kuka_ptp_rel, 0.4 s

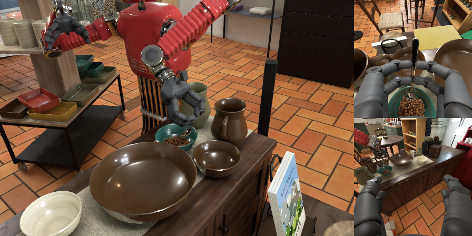R joints 85 36 -37 131 -107 72 -63, 505 -7 324, 47 79 -40, 86 -52 -1, 126, tips 18 -74 147, 18 74 147, -18 74 147, -18 -74 147. L joints -7 129 4 112 -107 80 30, 494 600 161, 9 74 -67, 99 -15 -4, 4, tips 18 11 129, 18 -9 130, -18 -9 130, -18 8 130. Torso joints 213. Camera 1085 1054 619, -64 -57 -51, -64 77 -5

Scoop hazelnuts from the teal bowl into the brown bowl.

L: PTP_REL {A1 -3.00, A2 -0.74, A3 -0.85, A4 4.16, A5 -6.63, A6 -0.85, A7 8.04}
L: GRIP(0.0)
